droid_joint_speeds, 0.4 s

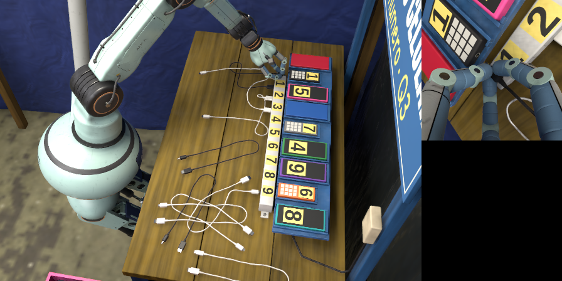R joints -27 35 100 -81 30 -66, 582 192 82, 60 -18 -78, -74 22 -63, 5, tips 0 -8 144, 11 3 145, -11 4 145. Torso joints 243. Base. Camera 164 -978 1232, 8 61 -78, 99 -15 -1

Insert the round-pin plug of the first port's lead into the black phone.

[-0.02, 0.02, 0.06, -0.39, 0.11, 0.45, 1.00, 0.000, -0.005, 0.001, 0.000, 0.000, 0.000, 0.000, 0.000, 0.000, 0.000, 0.000, 0.000, 0.000]
